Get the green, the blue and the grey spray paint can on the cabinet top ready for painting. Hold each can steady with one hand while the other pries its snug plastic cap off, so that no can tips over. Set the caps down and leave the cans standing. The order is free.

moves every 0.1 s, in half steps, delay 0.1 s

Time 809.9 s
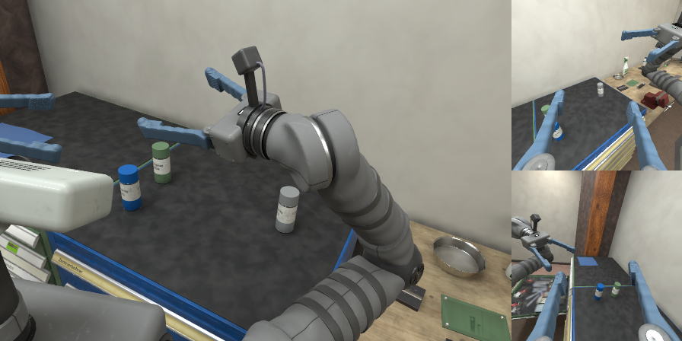C532 R475553383426509567560464571124e570612362 L423571389583527548543524413124e326615395

hold
R499502504 L500502502498498500500
R498508511498496500500 L499506508496496503500
R495522533496492499500 L500518522490490504500
R492540560491486497476 L500532538483482507466
R488560585489482498500 L499546557477476510500
R485574604488478498500 L499554569474472512500
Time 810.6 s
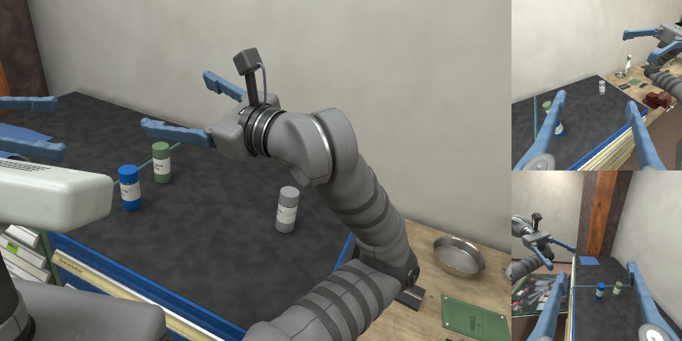C532 R475555387424511564558465574108e569616363 L423573392581531551546521414108e325614394

R482584612488478498500e467600520 L498560575472470513500
R481590615488476498500e463594518 L499562577472468513500
R478594613488478498500e460584515 L499564577472468513500
R478598609488478498500e462574512 L499564577472468513500
R475600608487478496500e462564512 L499564577472470513500
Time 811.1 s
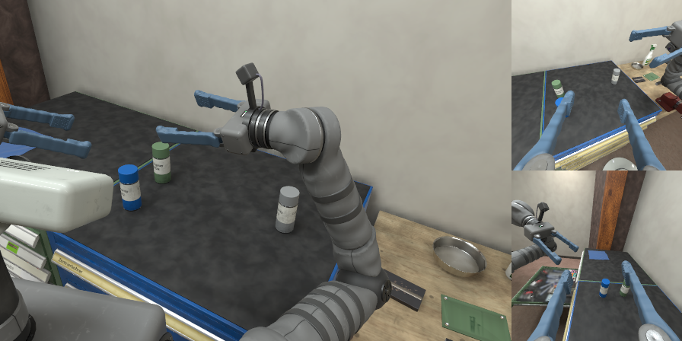C532 R471571408415518550544471585100e563635367 L423585406566547558562510422090e324611393

R473604604487478496500 L498564575472470513500
R472606600487478496500 L498564575474470512500
R469610596487478496500 L498564575474468512500
R469612592488478498500 L498562575474468512500
R466616589488478498500 L498562575472468513500
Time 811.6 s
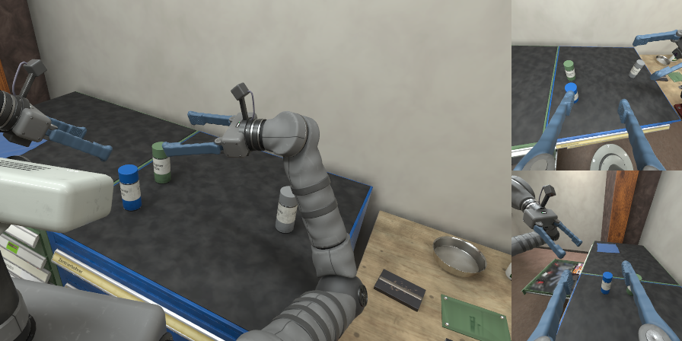C532 R466592429409523534529478593100e555645370 L423598422549564559576501435090e327608395

R465618585488480498500e449524525 L498562575472470513500
R463620581487480496500e446518529 L500564575472470513500
R462622577487478496500 L498564575473470511500
R460624574487478496500 L498562575474470512500
R459624570487478496500 L498562575474470512500e540482520
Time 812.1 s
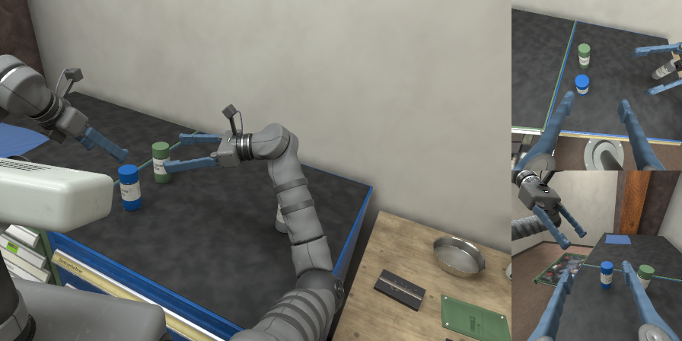C532 R459615446405527517513487598100e545650375 L423610437531579553588497453090e334606399

R458624566489480496500 L500562573472470513500e544480521
R460624561489478496500 L500562573474468512500e546474519
R459624560487478496500 L500560571474470512500e548472518
R464608553489480496500 L498552561475472510500
R472584539491484495500 L498540547479476510500
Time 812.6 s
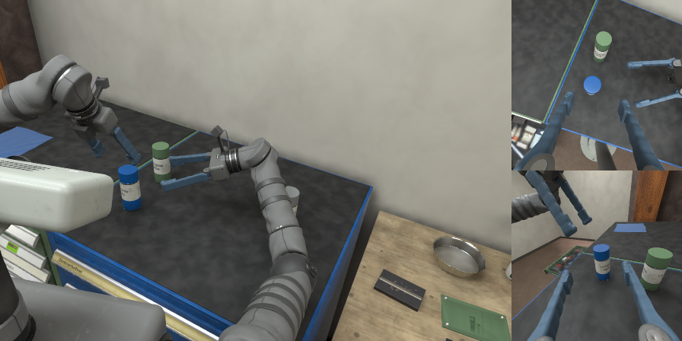C532 R450640460404530498497495600100e531646383 L423623452513590541596498473090e343601404

R484554525493490497500 L499524531487484506500
R492530513
hold
L500502502500498500500
hold
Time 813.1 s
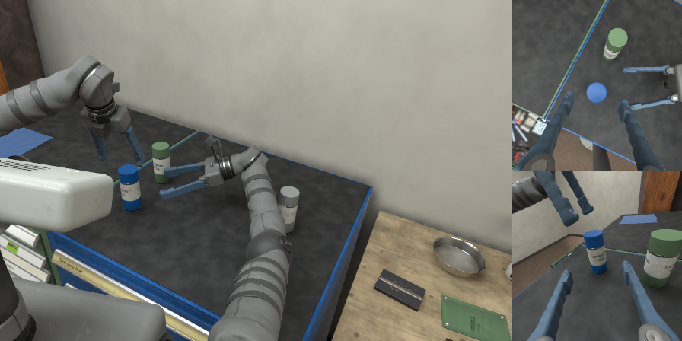C532 R447652465405530489489500599100e520639389 L422628458505594533599500484090e349599406

hold
hold
R498500500
R488504498 L500506502
R469510497 L501516506
R438520494 L500532512
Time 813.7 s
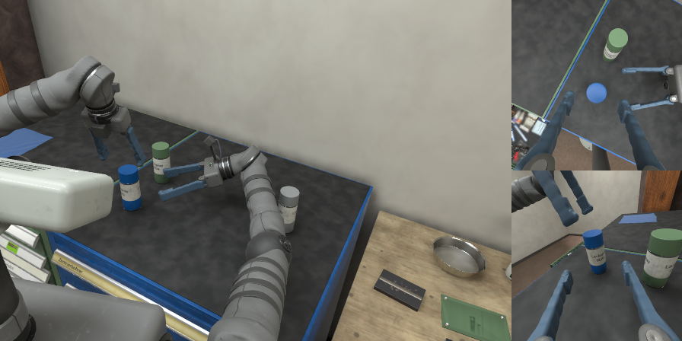C532 R446652465405531490489500599100e519639389 L423629459505594533599500484090e349599406

R412530494 L501546516
R395536491 L501554520
R391536490 L504556522
R403530492 L504554522
R422526493500500500460 L503548518500500500460
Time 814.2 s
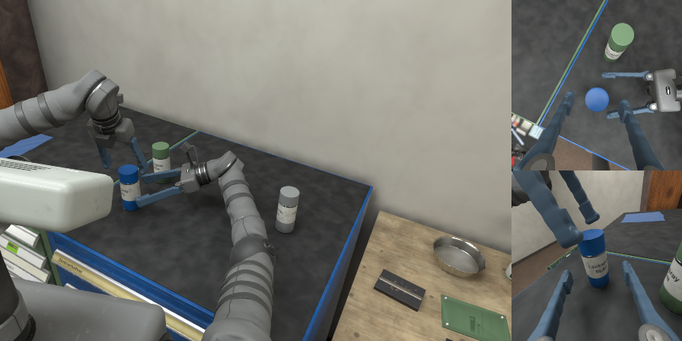C532 R426658463405531489489500599100e509644390 L423639462505594533599500484090e349606407

R449518496500502500460 L502536514500500500460
R471510499500502500460 L501522508500500500460
hold
R496500501500500500460 L500504502500500500460
R498500500500500500473 L498500500500500500481
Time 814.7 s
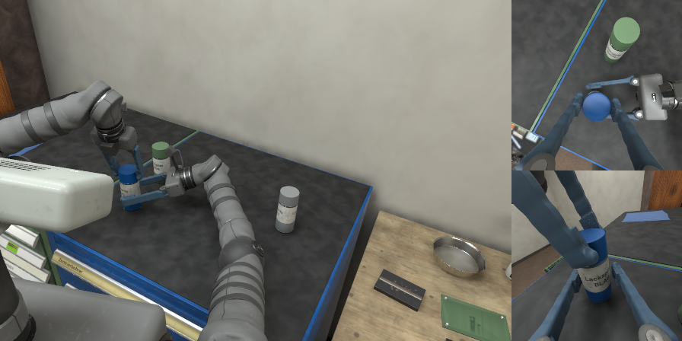C532 R419661463405531490490500599060e505645389 L423644464505594532599500484052e349609407

R500500500
hold
hold
L500502500
hold
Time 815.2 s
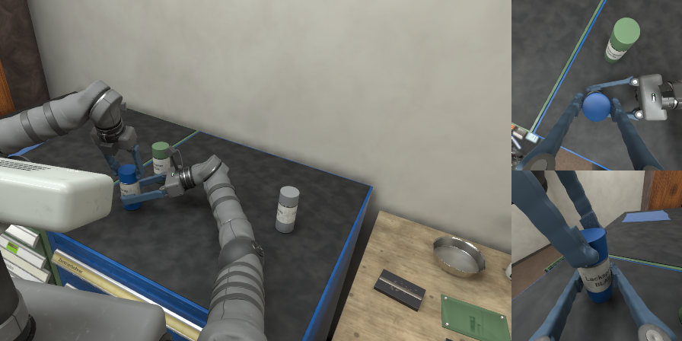C532 R419661463405531490489501599048e505645389 L423644464505594533599500484051e349609407

hold
R500502500 L500496500
R500504500 L500492500
R500506500 L500484500
L500472500
L500456500
L500448500
L500458500
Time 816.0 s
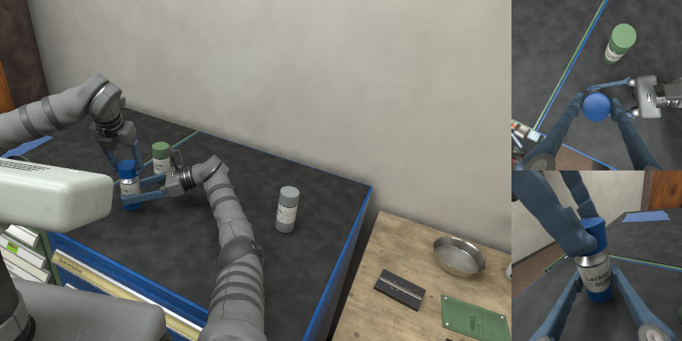C532 R419661463405530490489501599048e505645389 L423639464505594533599500484051e350606407

L500466500
L500478500
hold
hold
hold
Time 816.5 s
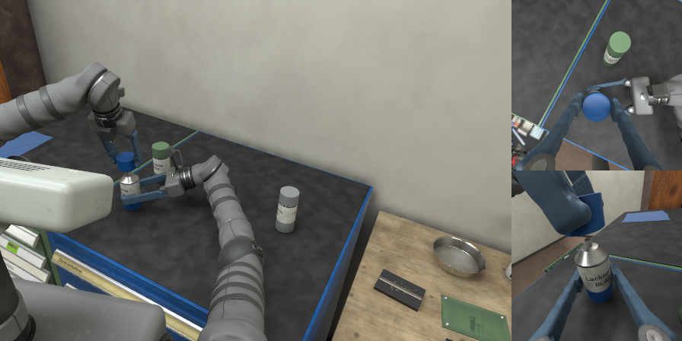C532 R419661463405530490489501599048e505645389 L423633464505594532599500484051e351602407

R500506500502500500534 L498500486
L497500468
L490502431
L485508399
L483534385e446530481
R502498500 L482566390e450550482
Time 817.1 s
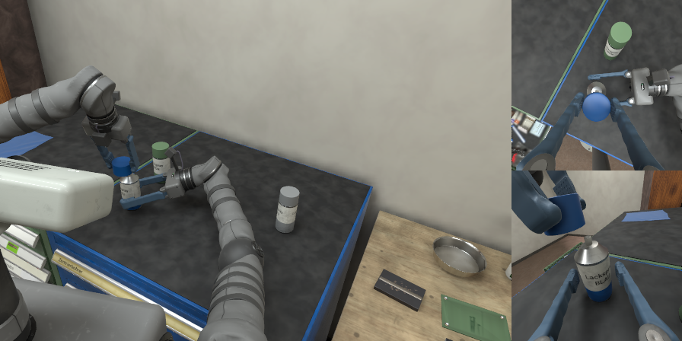C532 R419662463405531490490500599082e505645389 L422634456505594533599500484051e346602405

R512496502 L487602421e462572488
R527490504 L492624451
R558478507 L498630476
R585468508 L499624492
R595464509 L500604498e486548490
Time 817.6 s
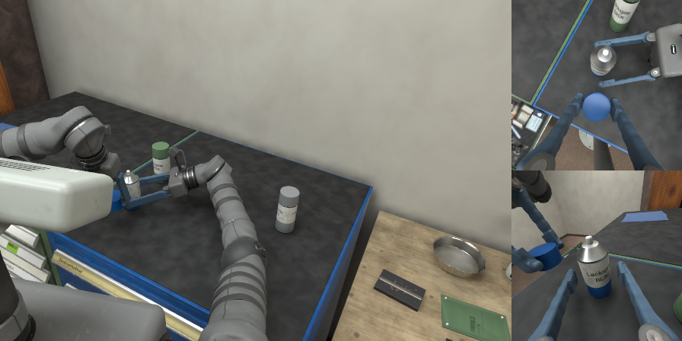C532 R423660463405531490490500599082e508645389 L420652441505594533599500485051e338615403

R586468508 L500582498e488532492
R558478507 L500554498
R533488503 L500530498500500500530
L500514500
hold
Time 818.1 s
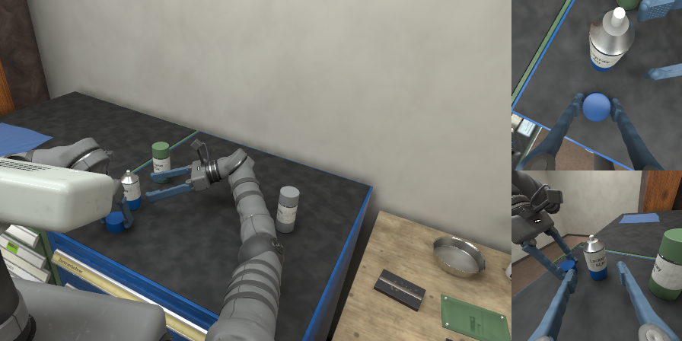C532 R438655465405531490490500599082e516641389 L420668440505594532599500484051e336622401

hold
hold
hold
hold
hold
R507496503500504498500 L500486500
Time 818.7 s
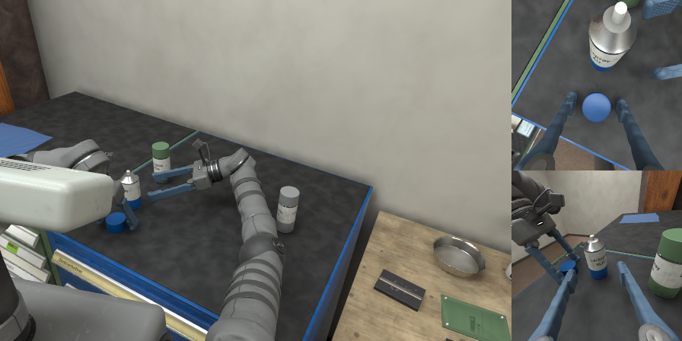C532 R438655465405531490489500599082e516641389 L420669440505594532599500484081e336623401

R517490505499510496500e521518490 L500468500
R545478513499522494500 L500442500
R571464523499534492518 L502420502500502500500
R595454537498544490500 L504404512502510500500
R605450547498550490500 L508394523502516500500
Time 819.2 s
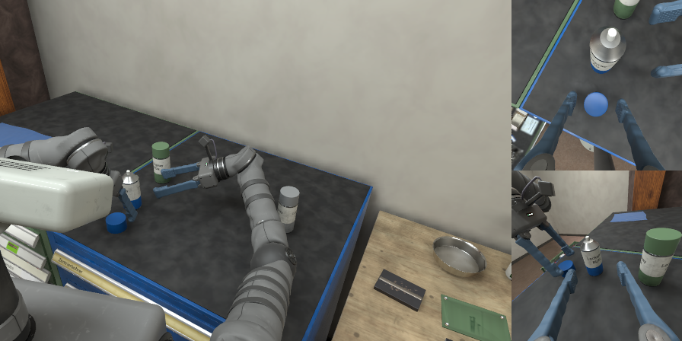C532 R445651467406534502502501600082e523645387 L420659441505594533599500484081e337618402

R595460569496550490500 L511386539502524498500
R574476589498550490500 L514378550502528498510
R532500596498550490500 L516372562502530498500
R496518588498546490500 L518372570502530500500
R478522562499536492500 L519376578504530499500
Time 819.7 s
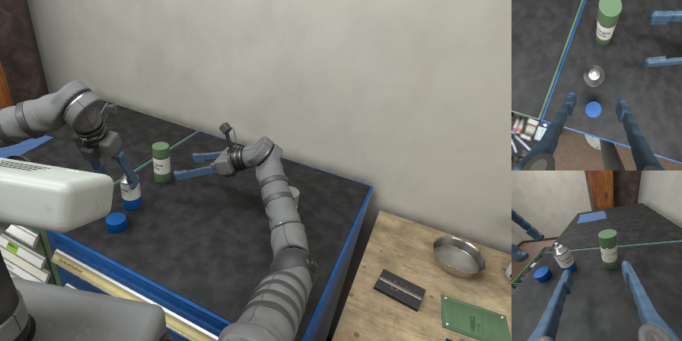C532 R460646484416542535538501592100e532645384 L422633451512594532594500465084e341602403

R478518538499524494500 L523382587504532499500
L527396601504532497500
L529416613504532497500
L531452625506530497500
L532490631506530497500
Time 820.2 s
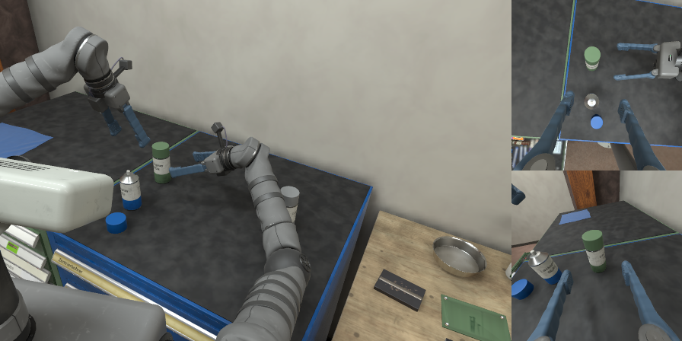C532 R457649488421544543548500588100e530646384 L427615469519594529585499447091e352591405

L532536629506530499500
L530568619506530499500
L524584597506528499500
L516580574506526499500
R500500500 L510560547504518499500
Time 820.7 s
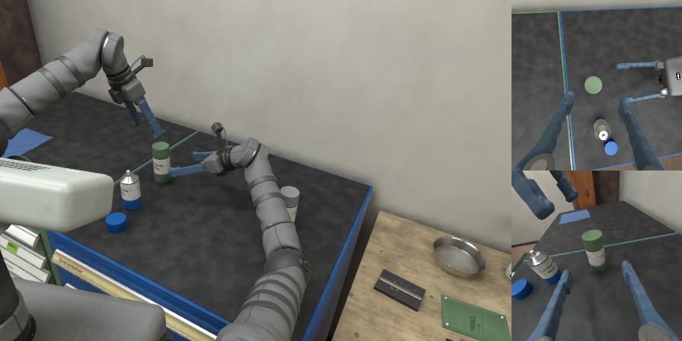C532 R457649488421544543548500588100e530646384 L433622491526593526572499431091e371591409

L506536525
L504518512502504500500
L501506506502502500500
hold
hold
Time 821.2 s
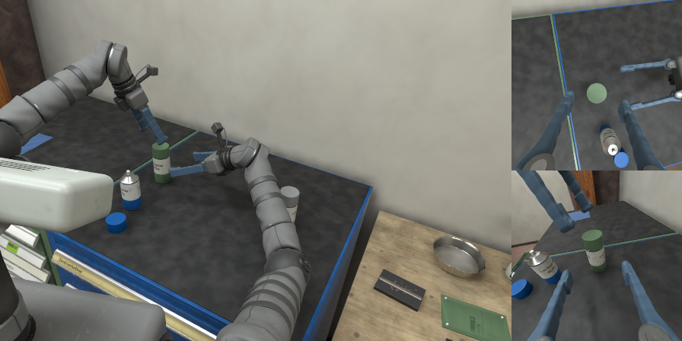C532 R457649489421544543548500588100e530646384 L434628496529592526568500426091e376595411

hold
R489508508 L502508502
R474516514 L505516503
R448528529 L510532509
R428540540 L512544512
R413548549 L517554515e517536507
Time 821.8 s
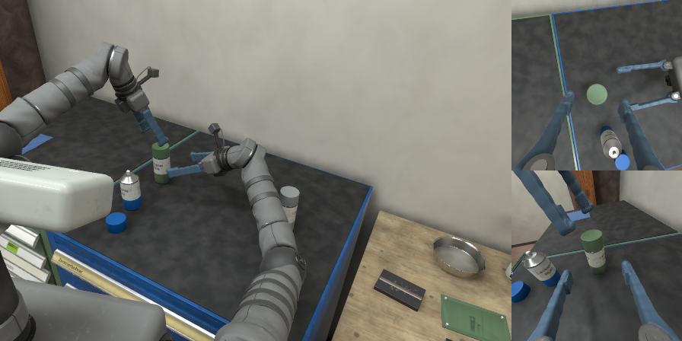C532 R454651490421544543548500588100e527645385 L435630497529592526567500426091e376596411

R409552550 L517556515
R418544544 L517554515
R435536535500502500460 L514546514500500500460
R457524523500502500460 L510534511500500500460
R476514512500502500460 L507520505500500500460
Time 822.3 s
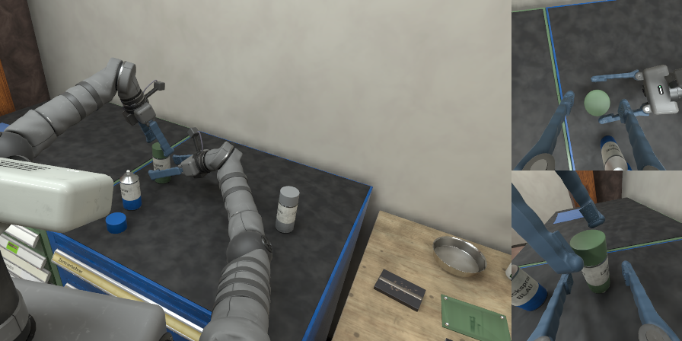C532 R437660499421544542547500588100e508640391 L438641500529592526567500426091e380603412

R491506506502502500460
R496502503502502500460
R500502502500500500473 L500500502500500500460
R500500500 L500500502500500500481
hold
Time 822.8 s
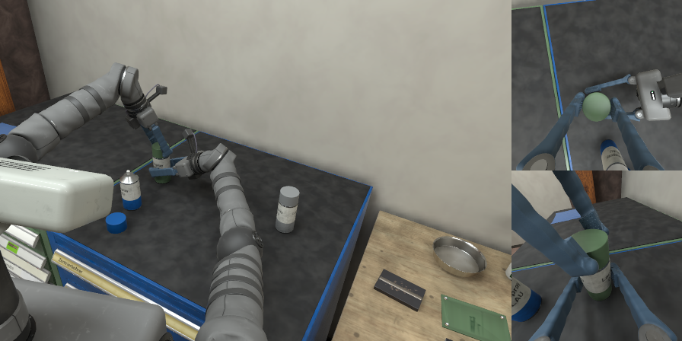C532 R434661501421544543548500588049e504639391 L439643500529592526567500426050e381604412

L500500500
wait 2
R500502500 L500496500
R500504500 L500490500
R500506500 L500482500
L500472500
L500458500
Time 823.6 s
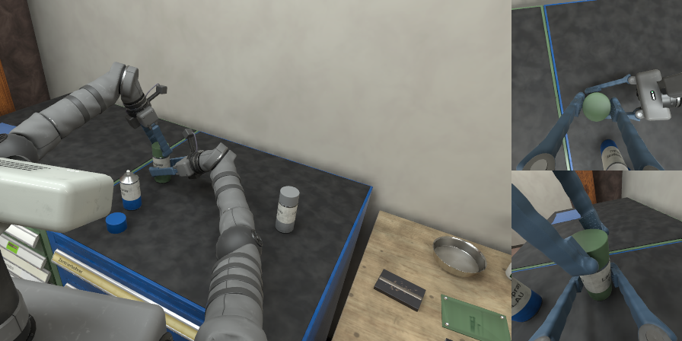C532 R434661501421543543548500588049e504638392 L438643501528592526568500426050e382603412

L502444498
L500456498
L500466500
L498478500
L500490500
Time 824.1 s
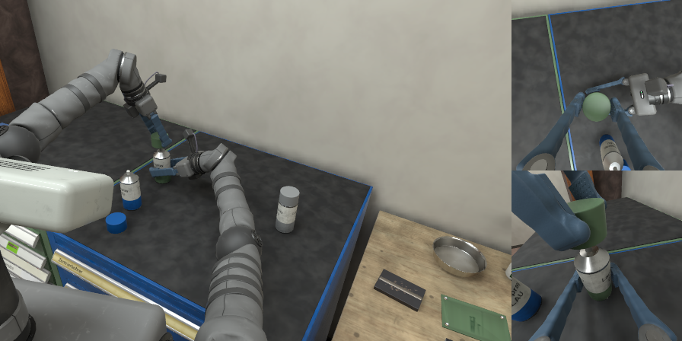C532 R434662501421543543548501588049e503638392 L439634500529592526567500426050e385598411

hold
hold
hold
R500504500500500498533 L506500489
L512500472
L524500437
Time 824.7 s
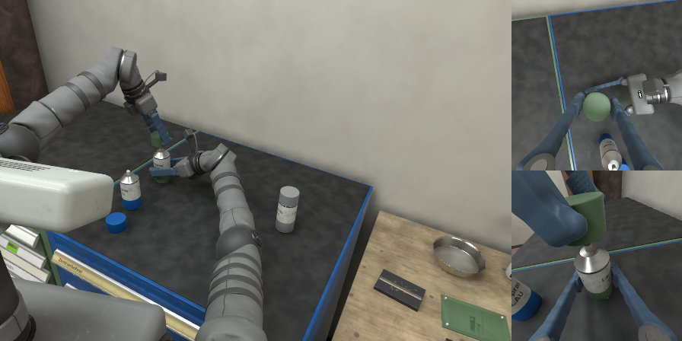C532 R434662501421544543548501588049e503638392 L439633500528592526567500426050e385597411

L535500403
L544502377
L550502362e429526498
R509494494 L551502358
R522486488 L553502357
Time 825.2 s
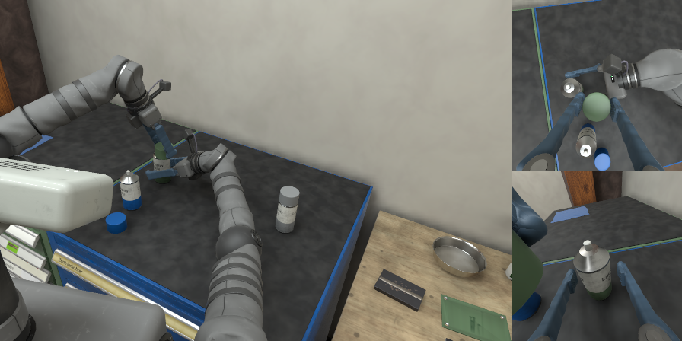C532 R434662501421544543548500588082e503638392 L447633479528592527568501426050e369601411

R550470473e564538483 L554508359
R573458462 L551520366
R580454456 L542552388
R572458460 L531584416
R548472472 L518610450
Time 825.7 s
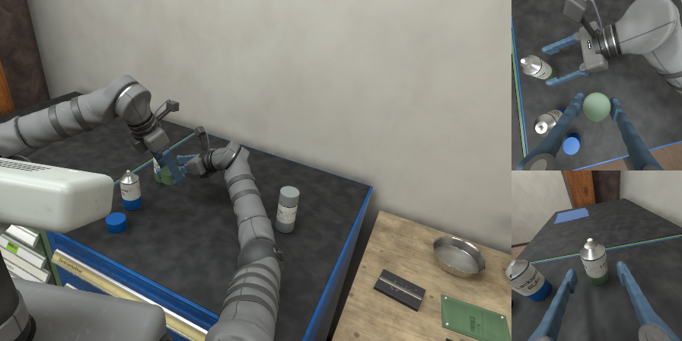C532 R446655495422544543548500587082e516644389 L457638454528592527568501426050e364605411

R526484484 L510622474e490582500
L504620489e489582498
L501612496e491576495
L500590498
L500570500
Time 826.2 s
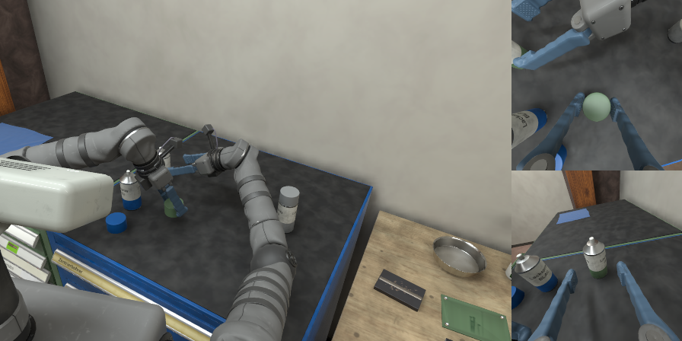C532 R450653492421544543548500588082e523646386 L458661449528592526567500426050e362620411

L500546500
L500528500500500500530
hold
hold
hold
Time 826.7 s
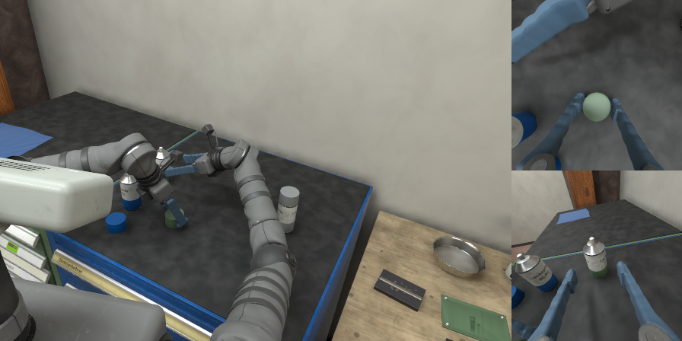C532 R450652492421544543548500588082e523646387 L458668449529592526567500426052e361626410

hold
hold
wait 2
R508498497500502498500 L500486500
R519496491495504497500 L500470500
R547488476490510489500 L502444500
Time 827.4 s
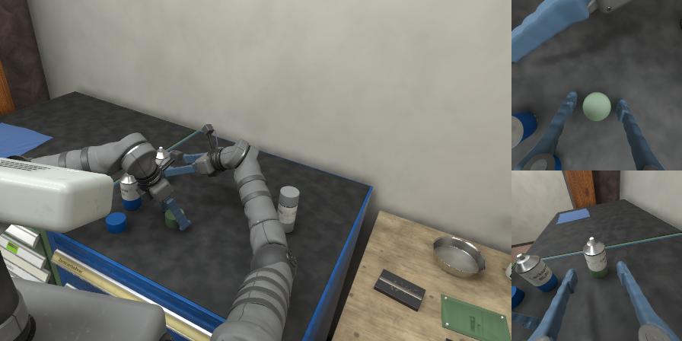C532 R451652492422545543548500588082e523646386 L458667449529592526567500426080e361626410

R575480461485514484508 L506426499502502498500
R603470446481518481500 L520428499505506491500
R617466438478518479500 L538444498510512484500
R625462433478518477500e600458465 L562466496512518478500
R629458432478518477500e593450464 L581478497514522473520
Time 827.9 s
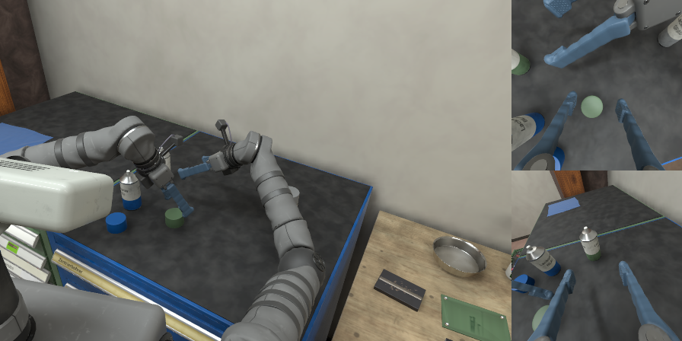C532 R467648484432557546558503582090e537643382 L462655449534590527564499424080e362620411

R628456430478520477500 L594486494515524469500
R628454430476520478500 L598488494515526469500
R628454430476520476500 L598490494515524467500
R629450432476518476500 L598490492517524467500
R631450432476518476500 L598490494517524467500e537568492
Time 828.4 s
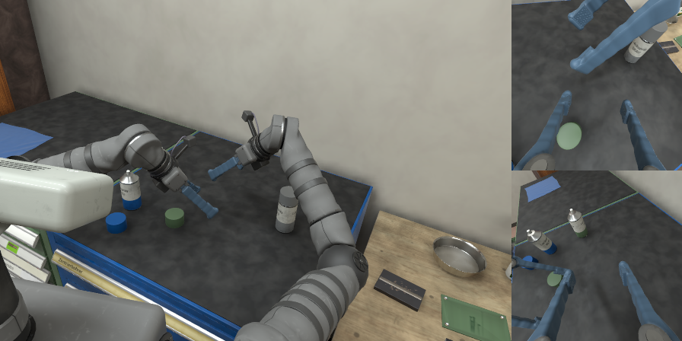C532 R493639470449574544569505572090e555632375 L480652448556578528550495414100e367628411

R629450432476518478500 L598488492517526469500e543568491
R630454430478520477500 L598488494517524469500e547564488
R630460430478520477500 L598488492517524467500
R630472430478520477500 L598488492515524467500
R627482432476520478500 L592490493515524467500
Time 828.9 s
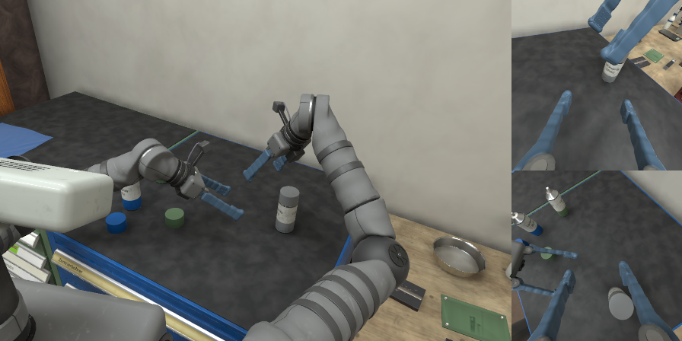C532 R521629455469587537580503560090e569614363 L502650446577559524532497405100e377643409

R610492441478518479500 L578492493513522471500
R585496453481514483500 L560492494512518476500
R554500471488510488500 L538494496509512482500
hold
hold
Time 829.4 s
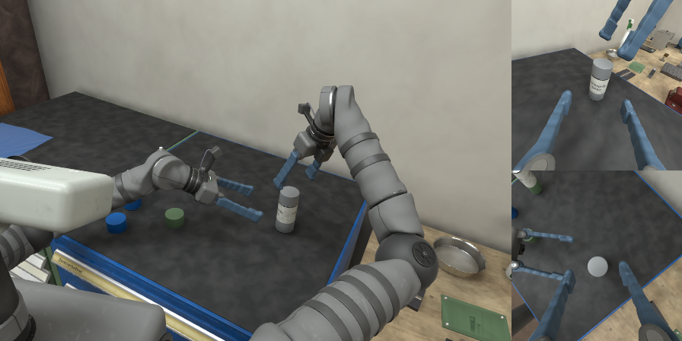C532 R537628446481594529585501553090e574607358 L513649445587545518520500402100e383649406

hold
R502500500500500498500 L502500500
hold
hold
hold
R498508500 L513506504
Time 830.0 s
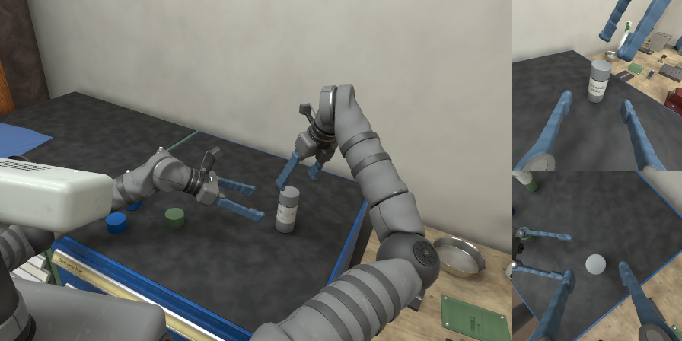C532 R538628446482594529585500552090e574606357 L514649445588544518520500402100e384651406

R497516505e497516507 L529514505
R493532509 L557530511
R492544513 L582540515
R488554514 L596550518
R490556516 L602550517
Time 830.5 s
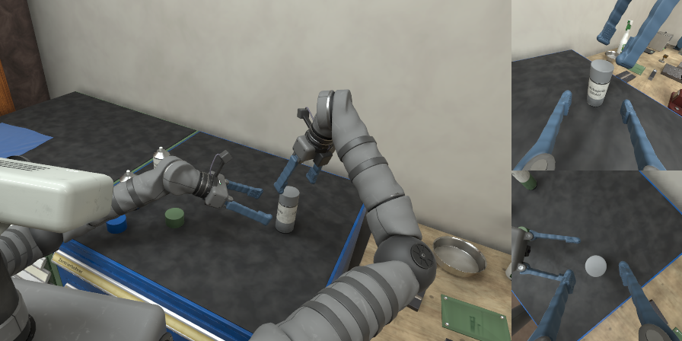C532 R537632447482594529585500552090e573609358 L521652446588544517520500402100e391651405

R490554514 L590546515
R492548513500500500460 L573536512502500500460
R493534509500500500460 L546524509502500500460
R495522507500500500460 L525512506500500500460
L511506502500498500460
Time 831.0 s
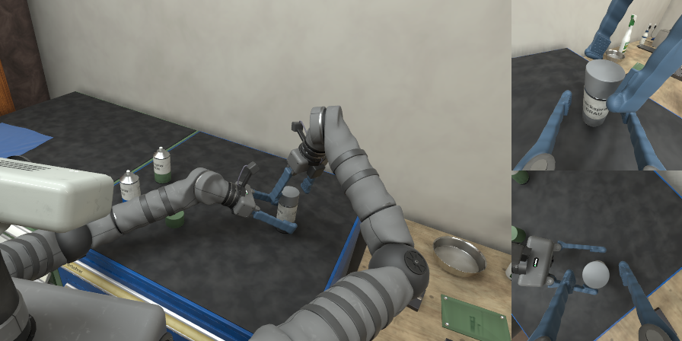C532 R536642450482594529585500552090e573615359 L538661449588544517519500402098e407650402

L504502501500498500460
R500502500500500500460 L502502500500498500475
R500500500500500500481 L500500500500500500500
hold
hold
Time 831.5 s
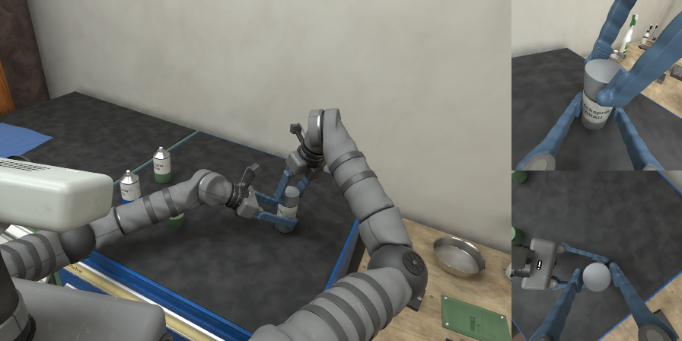C532 R535644450482594529585500552051e573616359 L539661450588544518520500402049e409650402

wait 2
R500496500 L500504500
R500490500 L500506500
R500482500
R500472500 L500508500
R500456500
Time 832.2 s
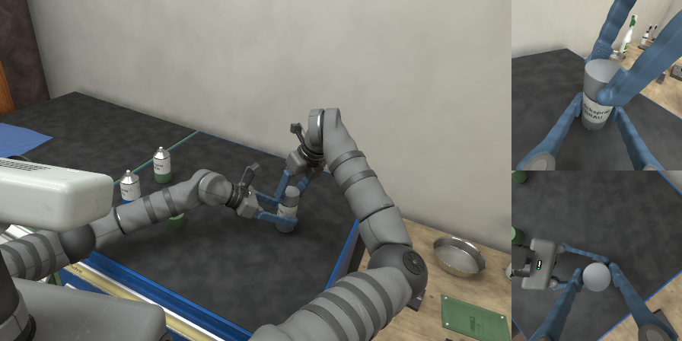C532 R535643450483594528585500552051e573615359 L539661450588543518520500402049e409650402

R500444500
R500452498 L500506500
R500466500
R500480500
hold
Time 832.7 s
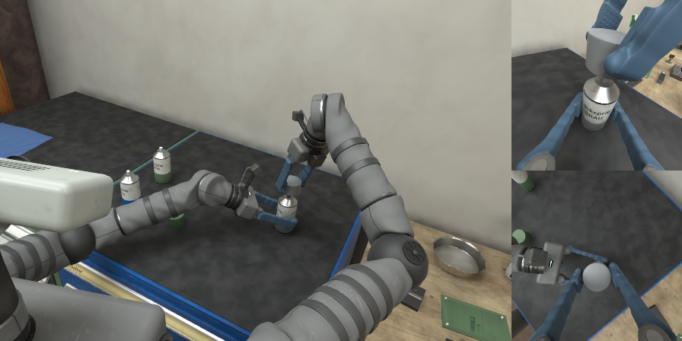C532 R535634450482594529585500552051e572610360 L539661450588543518520500402048e409650401

hold
hold
R508500488 L500506500500500502534
R520500474
R541502444
R561510419
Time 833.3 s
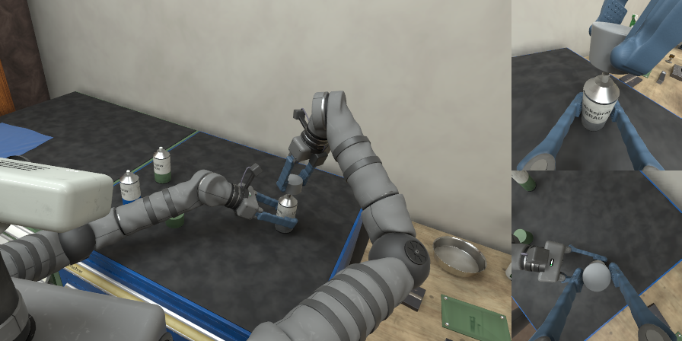C532 R536633449483594529585500552051e573609359 L539661450588544517520500402048e409650402

R568538410
R565570414 L500498498
R545604440 L489492498
R527622465 L475484496
R510628484e514562461 L446470491
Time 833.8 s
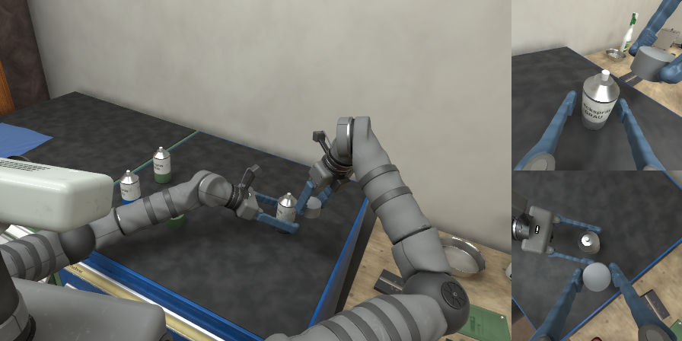C532 R548642433482594529585500552051e583615342 L539662449588544518520500402082e408650402

R503622493 L421458487
R500600498 L412452482
R500578498 L420456483e423504513
R500550500 L445470489
R500530500500500500530 L468484493
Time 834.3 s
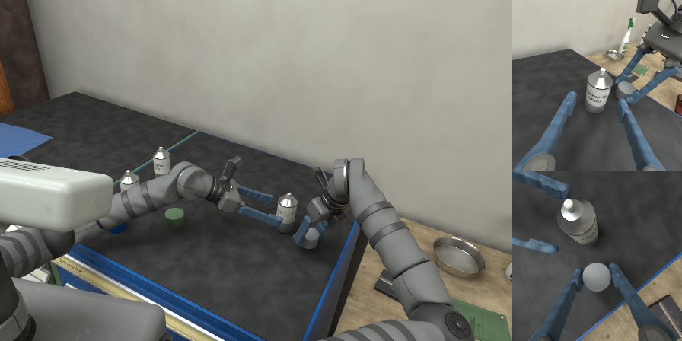C532 R549666431482594529585500552051e585627336 L524654447588544518520500402082e392651405

R500514500
hold
hold
hold
hold
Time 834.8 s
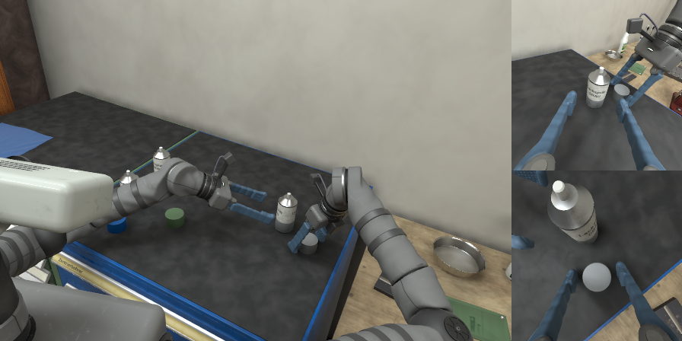C532 R549669431482594529585500552081e585627335 L522653446588544518520500402082e391651405

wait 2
R500486500 L496490499
R502468498 L489478498
R505430493 L475450494
R508398487 L460428492
R514372475 L450408490
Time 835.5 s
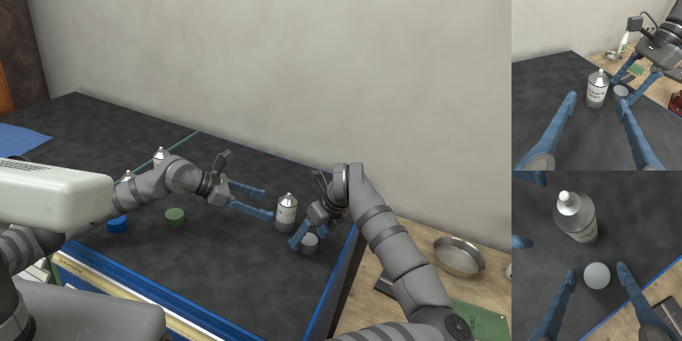C532 R549664431482594528585500552081e585626336 L520649446588544518520500402082e390650406

R520364464 L445400489
R527362455 L443398489
R532364448500500500540 L445400489500500500540
R533368444500500500540 L452412490500500500540
R535376441500500500540 L462432492500500500540
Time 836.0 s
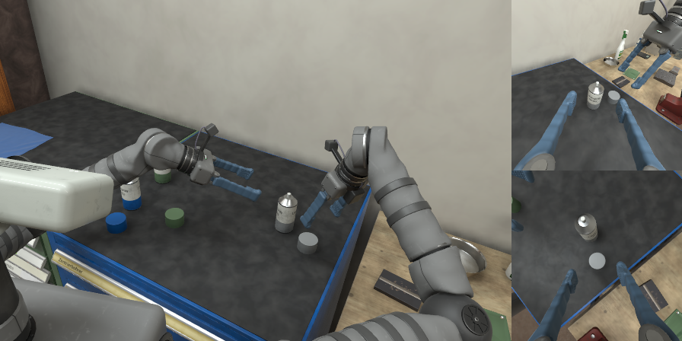C532 R554638424482594529585500552081e587614334 L510630444588544518520500402082e381640410

R530398448498500500540 L477456494500502500540
R524422460498500500540 L488476498
R514452475498500500528
hold
hold
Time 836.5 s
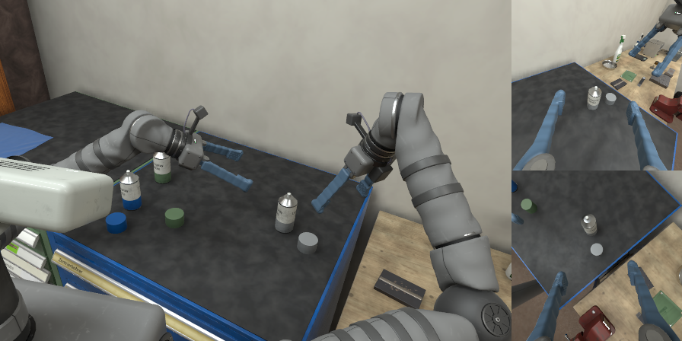C532 R559619415482594529585500552124e588605330 L504621443588544518519500402124e378635411

hold
hold
hold
hold
hold
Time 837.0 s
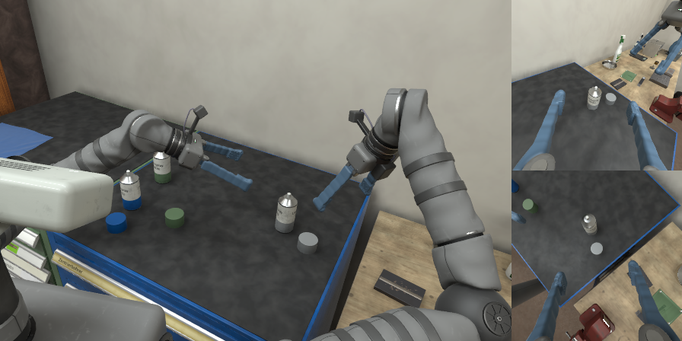C532 R559617414482594528585500552124e588605330 L504621443588544517519500402124e378635411

hold
hold
hold
hold
